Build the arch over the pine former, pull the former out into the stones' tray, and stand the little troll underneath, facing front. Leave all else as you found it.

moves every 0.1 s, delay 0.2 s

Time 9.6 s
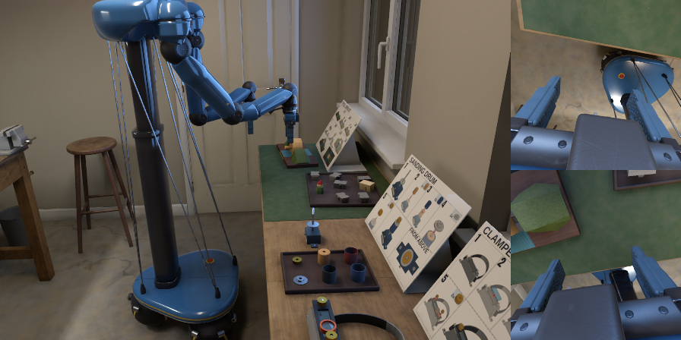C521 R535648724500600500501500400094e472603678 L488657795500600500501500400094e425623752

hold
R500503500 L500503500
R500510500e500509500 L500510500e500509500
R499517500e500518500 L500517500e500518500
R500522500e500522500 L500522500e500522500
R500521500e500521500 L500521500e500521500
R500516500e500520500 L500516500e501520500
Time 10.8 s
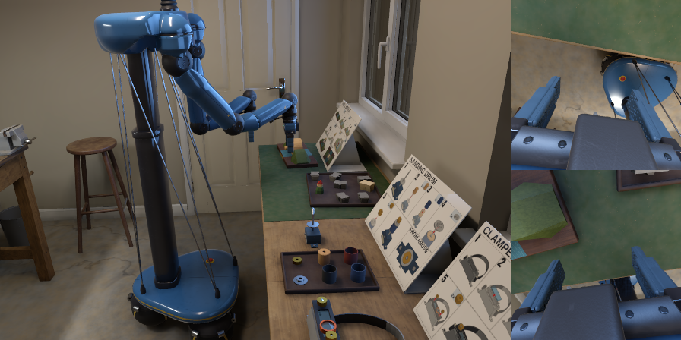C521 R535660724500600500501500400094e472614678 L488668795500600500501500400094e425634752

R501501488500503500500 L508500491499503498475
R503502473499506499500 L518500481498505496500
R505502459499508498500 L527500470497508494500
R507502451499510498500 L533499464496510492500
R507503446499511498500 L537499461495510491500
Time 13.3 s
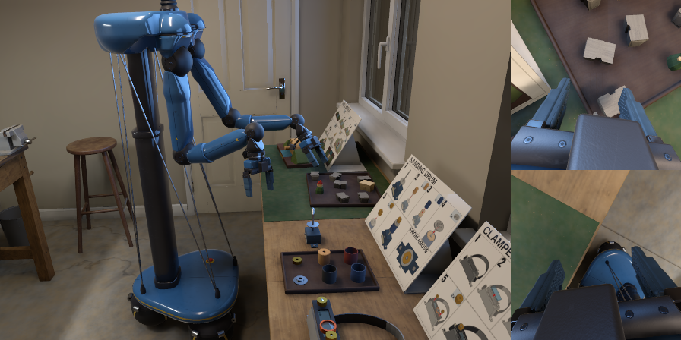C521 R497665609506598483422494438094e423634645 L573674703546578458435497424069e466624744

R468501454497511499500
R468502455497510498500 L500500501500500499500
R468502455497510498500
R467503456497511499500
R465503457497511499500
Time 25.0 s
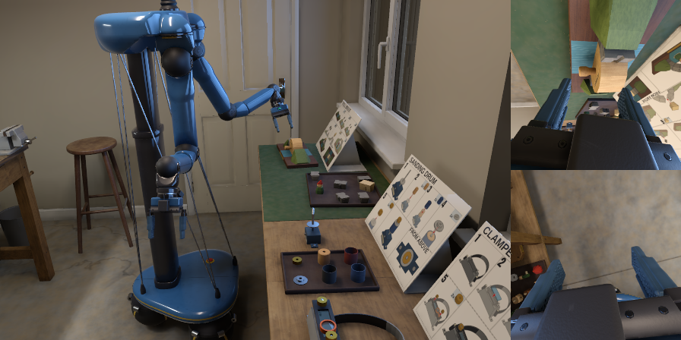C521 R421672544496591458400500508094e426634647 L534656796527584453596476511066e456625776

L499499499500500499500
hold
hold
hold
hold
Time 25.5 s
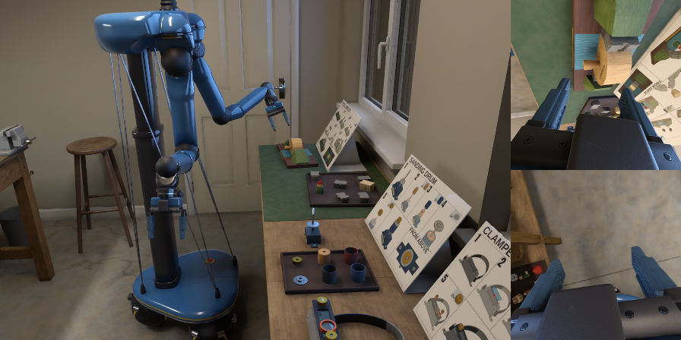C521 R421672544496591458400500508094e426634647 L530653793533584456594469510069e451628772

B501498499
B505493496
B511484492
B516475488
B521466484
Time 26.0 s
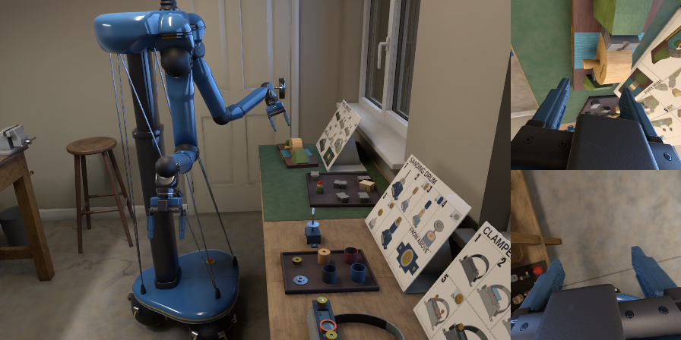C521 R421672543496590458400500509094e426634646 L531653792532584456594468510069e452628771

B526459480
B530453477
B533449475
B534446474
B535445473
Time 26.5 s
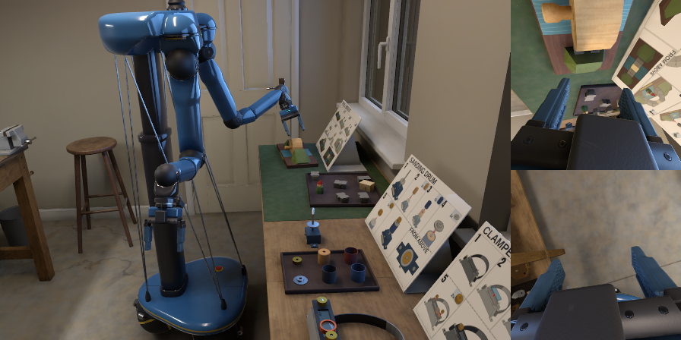C521 R423672522494591458401500515094e435634625 L550653764529584454595469503069e469628748

B534445473
B534446474
B532449476
B529454477
B525460480
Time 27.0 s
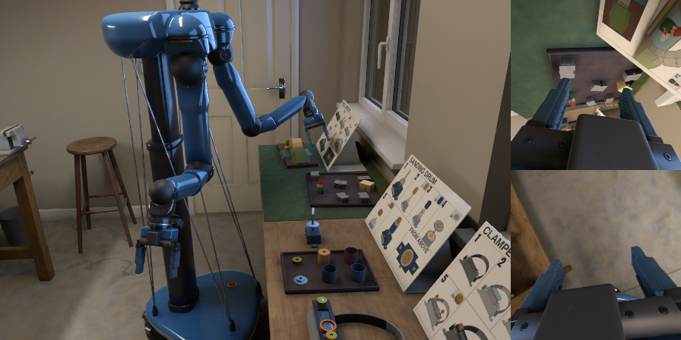C521 R424673491489591459403500525094e446634592 L574653718524584451595469494069e492628711

B521468484
B516476488
R499498503 B510485492
B504493497
hold
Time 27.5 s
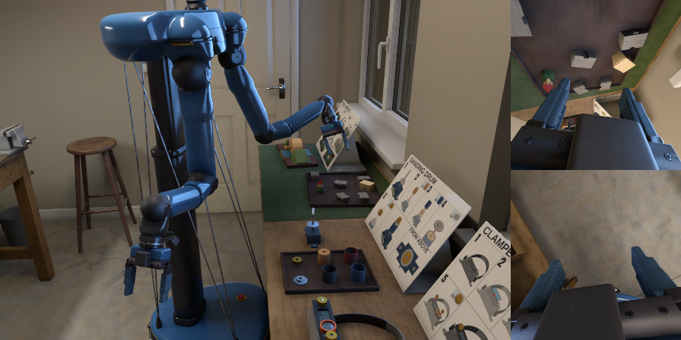C521 R422673469486591460405500532094e451634569 L588653685521584450594469487069e506628684

hold
hold
hold
hold
hold
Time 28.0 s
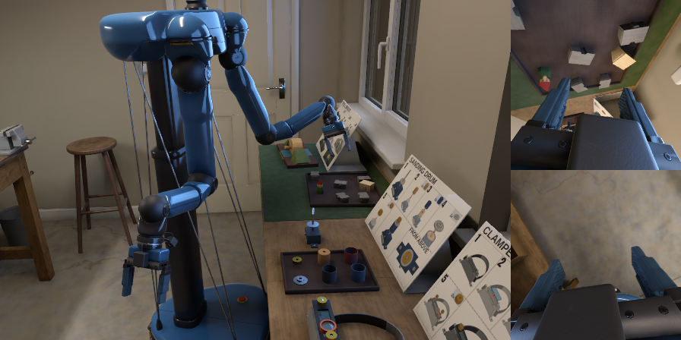C521 R422672468486591460405500532094e451634567 L589653684521584449594469487069e507628682

hold
hold
L500505500500502502500
L501511498501504505500
L502516496502506508500
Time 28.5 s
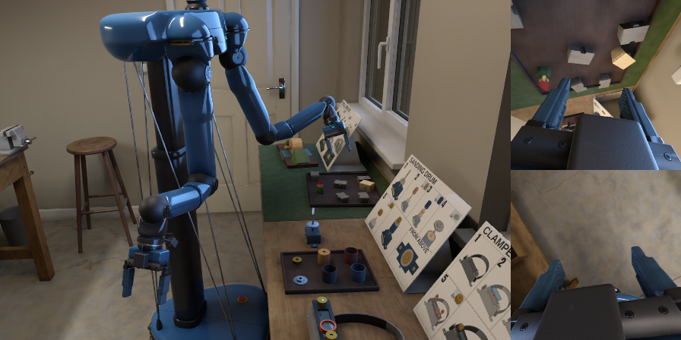C521 R422673468486591460405500532094e451634567 L589653683521584449594469487069e507628682

L503520495502507509500
L503523495502508510500
L502524496502508511500
L502522496502508511500
L502519496501507509500
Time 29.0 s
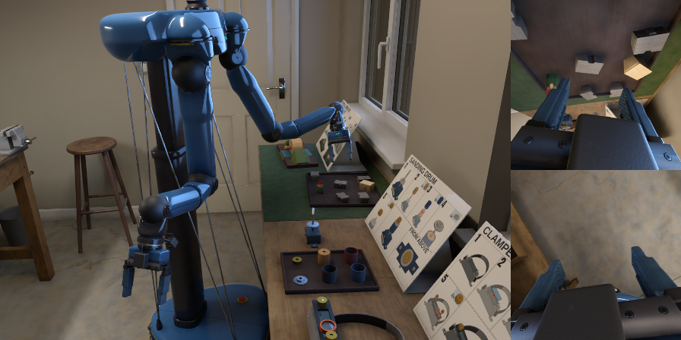C521 R422673468486591460405500532094e451634567 L590663681502587451595483475069e514624683

L502515497501505507500
L501511498501504506500
L501506499
hold
hold
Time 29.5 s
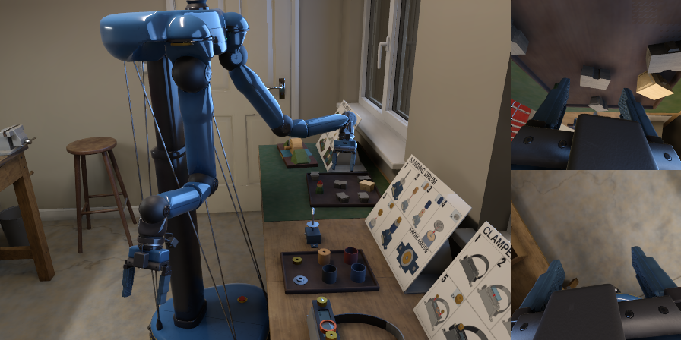C521 R422673468486591460405500532094e451634567 L591673679482587454593500463069e525619684

hold
L498505497
L498511494
L497515491
L496517489
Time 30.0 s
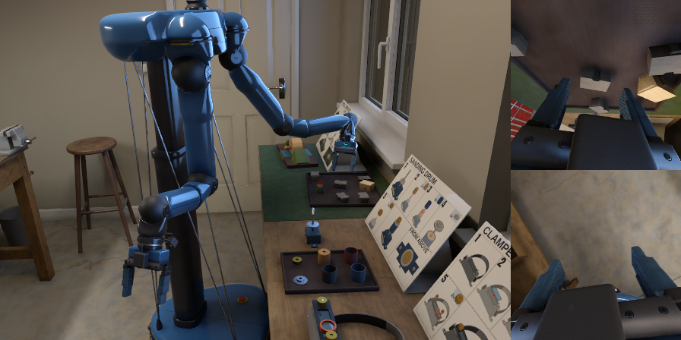C521 R422672468486591460405500532094e451634567 L591674679482587454593500463069e525619683

L495518489
L496516490
L497513493499500500500
L499510495
L500505497
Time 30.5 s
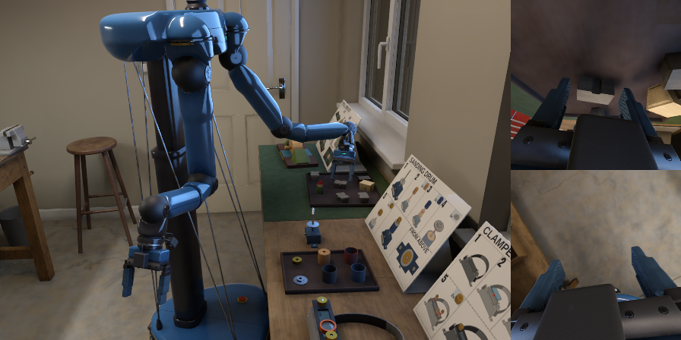C521 R422673468486591460405500532094e451634567 L589683673481587454593500463069e523620681

hold
hold
L499499500500500500460
L500499500500500500460
L500500500500500500460
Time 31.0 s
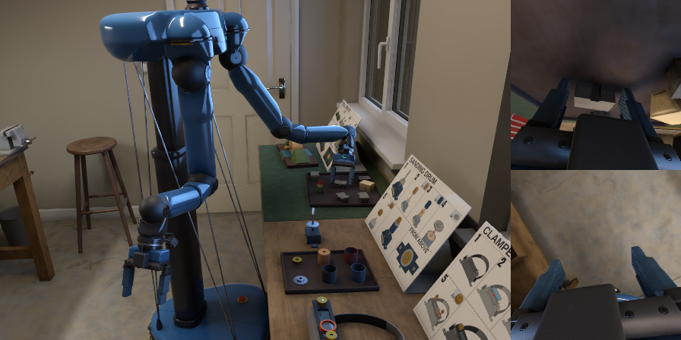C521 R422673468486591460405500532094e451634567 L588686672481586453593500463069e523620680

hold
L500500500500500500460
L500499500500500500490
L500499500500500500490
L500500500500500500490
hold
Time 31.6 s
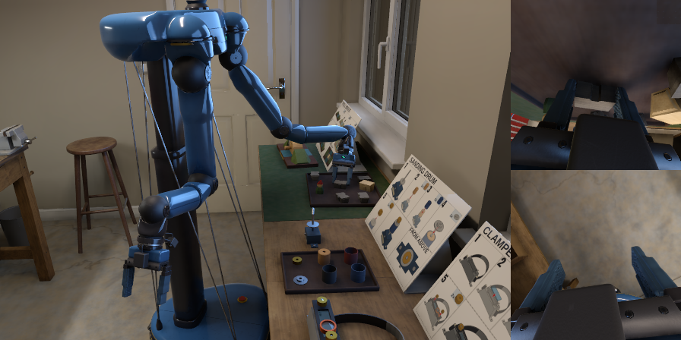C521 R422673468486591460405500532094e451634567 L588686672481586453593500463053e523620680

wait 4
L499488502501500500500
L498477505503499499500
L496473514507497498500
L492475523512495498500
L491481528514494497500
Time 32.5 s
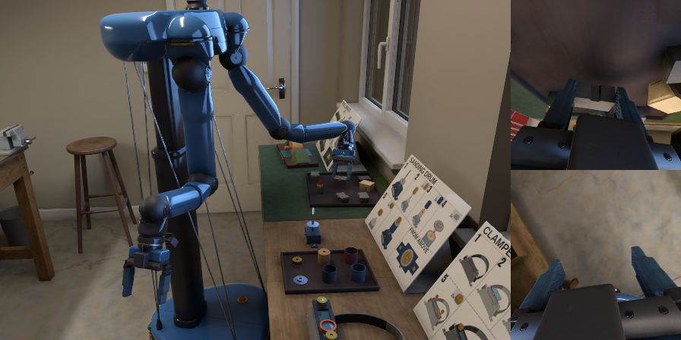C521 R422672468486591460405500532094e451634567 L588679674483588456593500464053e521621680

L490487530515494496500
L489491533516493496500
L488492535517493497500
L486491537517494498500
L484491539517494498500
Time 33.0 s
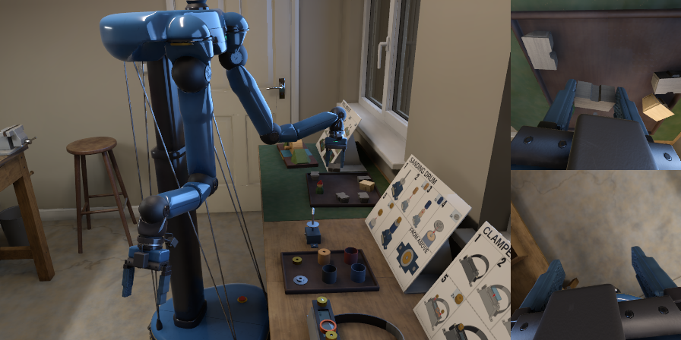C521 R422673468486591460405500532094e451634567 L583671690494598481597501476053e512626679

L482492541517494499500
L481491544517495500500
L480491545518495500500
L479491547518495500500
L478492546518495500500
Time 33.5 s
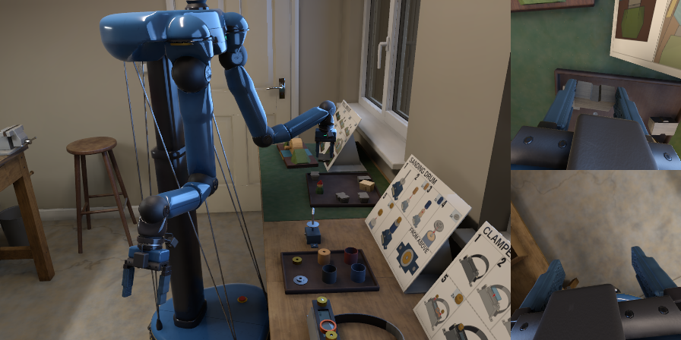C521 R422673468486591460405500532094e451634567 L574666713498599512599503487053e504629679

L478491547518495500500
L478491547518495500500
L478491546518495500500
L478492546518495500500
L479493546518496500500
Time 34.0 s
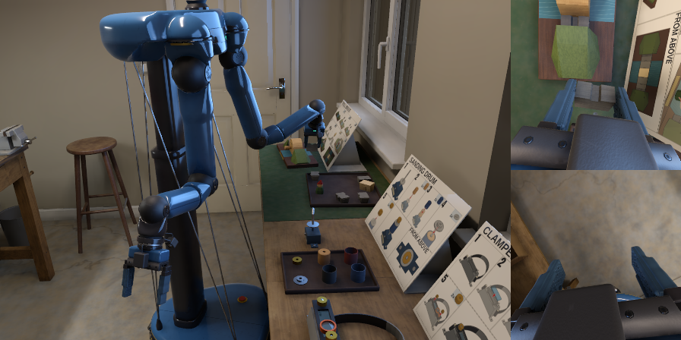C521 R422673468486591460405500532094e451634567 L563661739496590543600504499053e497631679

L479494544517496499500
L480495540516496499500
L485496533513496499500
L489498524510497499500
L494500513
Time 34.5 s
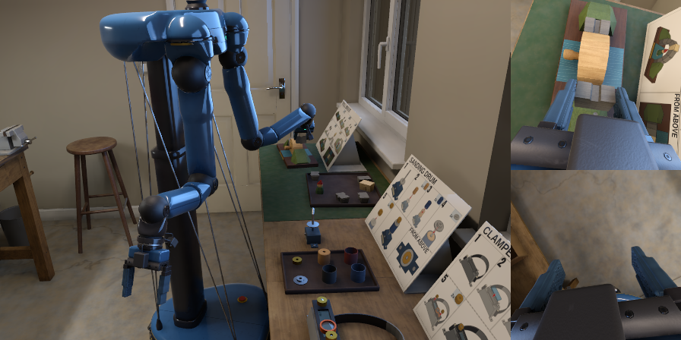C521 R422673468486591460405500532094e451634567 L552657762493573568600501508053e491632679

L498500503502500500500
hold
hold
L501510499
L502521499
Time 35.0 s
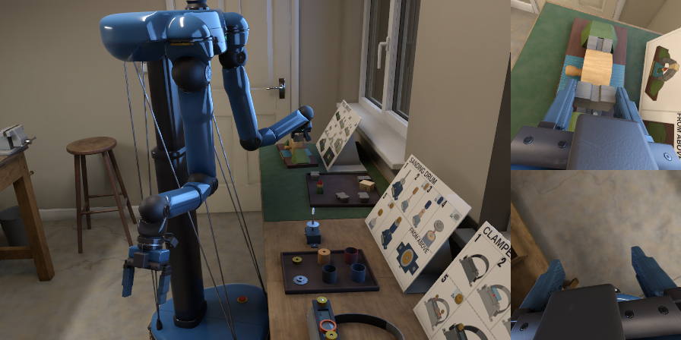C521 R422673468486591460405500532094e451634567 L550657767492568573599500510053e490633679

L501526498
L501525497
L501521497
L500517498
L500512499
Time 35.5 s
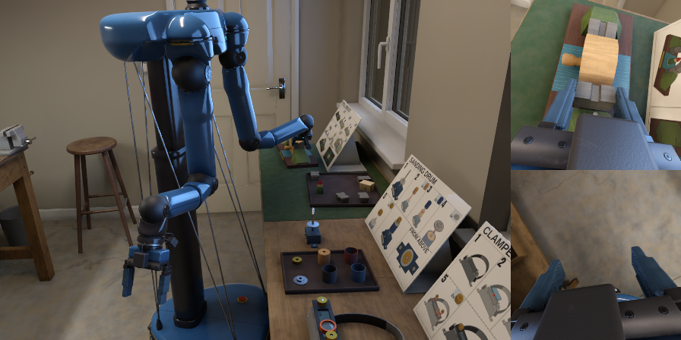C521 R422672468486591460405500532094e451634567 L550668766492568573599500510053e489633678

L500507499
L500503499
hold
hold
hold
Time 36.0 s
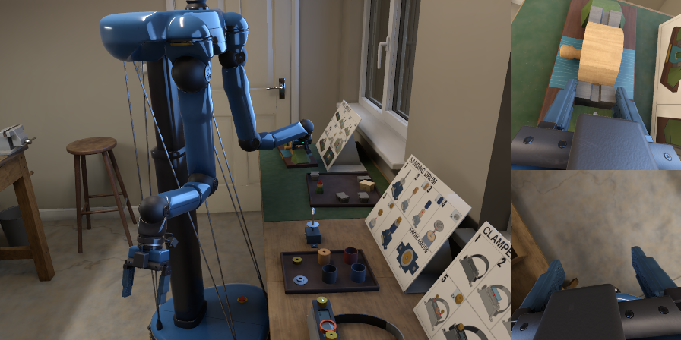C521 R422673468486591460405500532094e451634567 L550673766493568573599500510053e489633677

L500501500499500500513
hold
hold
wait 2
L500499500
hold
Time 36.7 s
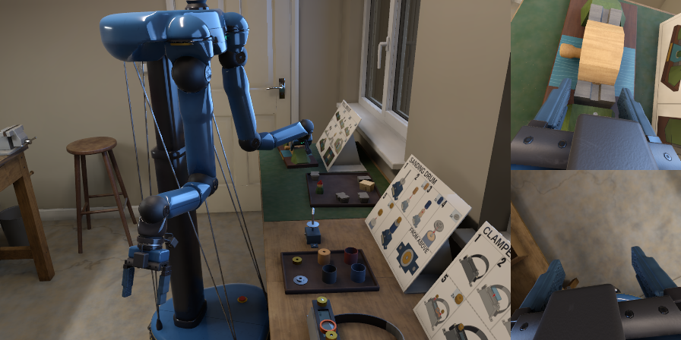C521 R422673468486591460405500532094e451634567 L550673765492568572599500510066e489633677

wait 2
L501492490
L503485479499501501500
L507485467496504504500
L511488457494507506500
L513494451491509508500
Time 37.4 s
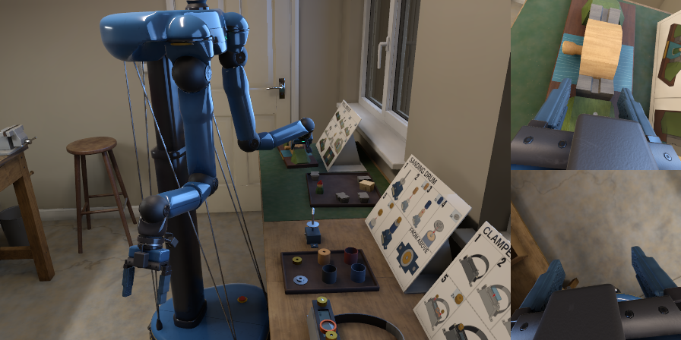C521 R422672468486591460405500532094e451634567 L551670761493569572600501510066e487633676

L513500451489511509503
L514503452489512509500
L514503451489513509500
L514503450489513508500
L515502451489513507500
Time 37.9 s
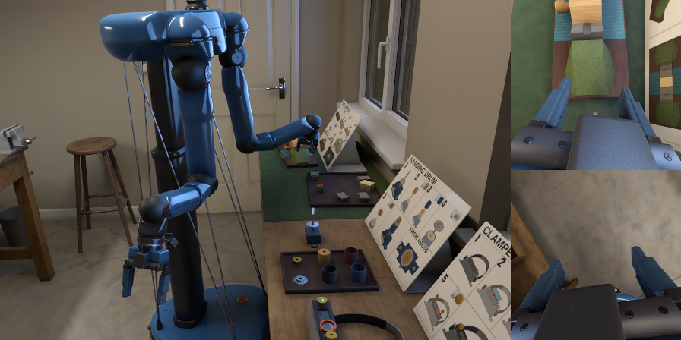C521 R422673468486591460405500532094e451634567 L557667735494578562598515490066e486634672

L515502451489513507500
L515502451489514507500
L514502450489514507500
L514502450489514506500
L515502450489515505500
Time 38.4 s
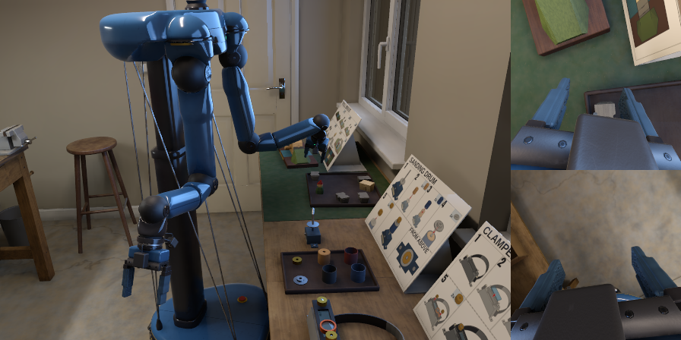C521 R422673468486591460405500532094e451634567 L564668708496588547589525462069e489633670

L514502450489515504500
L514502450489515504500
L515502450489515504500
L515502450489516503500
L514501450489515502500
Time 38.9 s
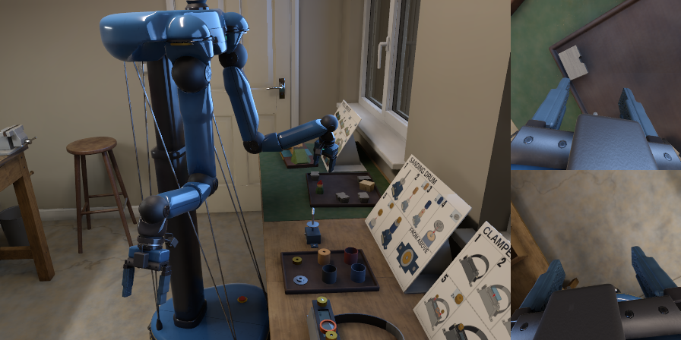C521 R422673468486591460405500532094e451634567 L571669681497595530573523435069e495632668

L514501450489515502500
L515501450489516501500
L515501451490516500500
L513501454491514500500
L511500462492512500500
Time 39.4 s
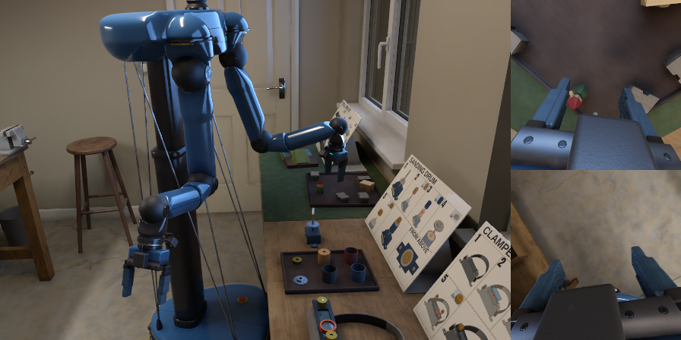C521 R422673468486591460405500532094e451634567 L578670653499599512549511414069e503630663

L508500473494509499500
L505500486496505499500
hold
hold
L500500500
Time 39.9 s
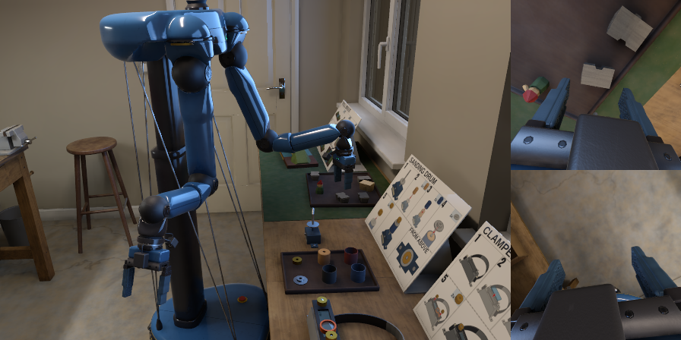C521 R422673468486591460405500532094e451634567 L583671636500600501531501405069e508628659

L500501500
L500506500
L500512500
L500518500
L500521500
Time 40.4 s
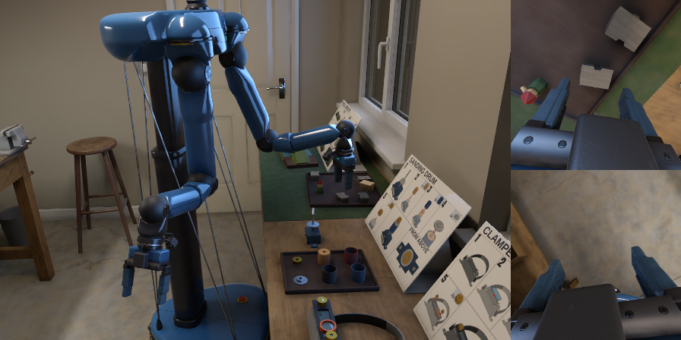C521 R422673468486591460405500532094e451634567 L583672636500600500531500405069e508628659

L499521500
L499519500
L500515500
L500511500
L500506500500499500500
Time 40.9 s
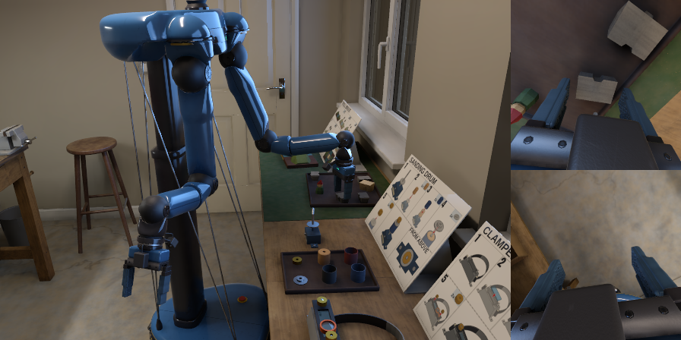C521 R422673468486591460405500532094e451634567 L583682636500600500531500405069e506628659

hold
hold
L500499500500500500460
L500499500500500500460
L500499500500500500460
hold
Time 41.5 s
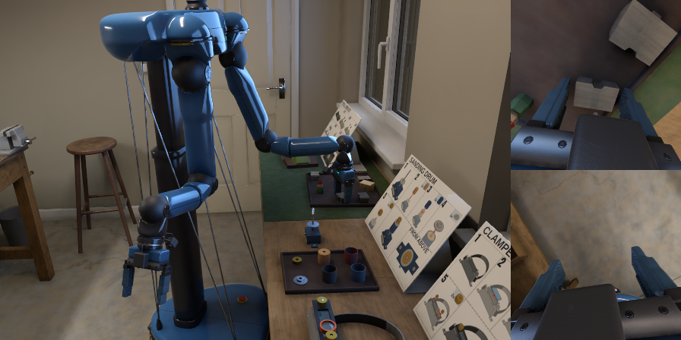C521 R422673468486591460405500532094e451634567 L583686636500600500532500405069e507628659

L500500500500500500460
L500500500500500500490
L500500500500500500490
L500500500500501500490
hold
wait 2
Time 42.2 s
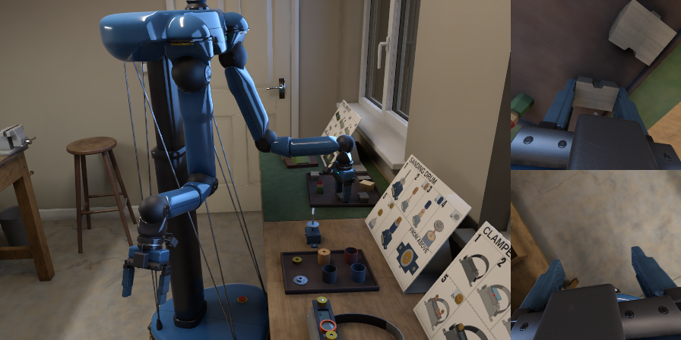C521 R422673468486591460405500532094e451634567 L583685636500600500532500405053e507628659

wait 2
L499488502500499500500
L498476507501498500500
L494472521504494499500
L490474537507489499500
L487481547509486498500
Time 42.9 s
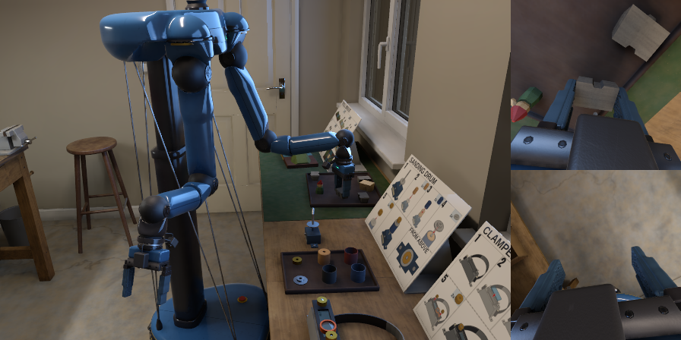C521 R422673468486591460405500532094e451634567 L582679638500600501534501406053e506629660

L485487552510485498500
L485489554511484498500
L486489555512484497500
L486488554512485497500
L485487554512485497500
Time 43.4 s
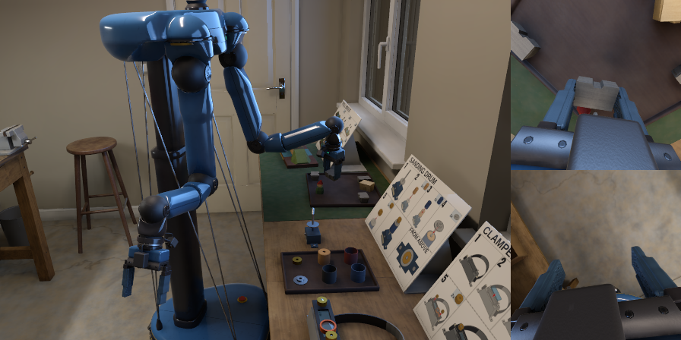C521 R422672468486591460405500532094e451634567 L575670665502598519558514420053e498631665

L485487554512485497500
L485487554512485497500
L486486555512485496500
L486486555512486495500
L485486554513487495500
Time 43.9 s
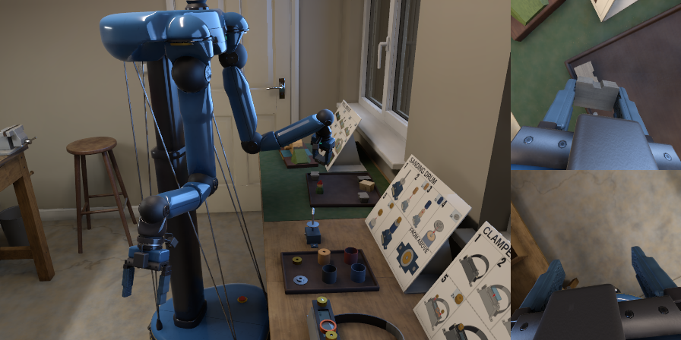C521 R422673468486591460405500532094e451634567 L568663694501592539579524443053e492633669

L485486554513487494500
L486487554513487493500
L486488554513487493500
L485490554512487493500
L485493554511487492500
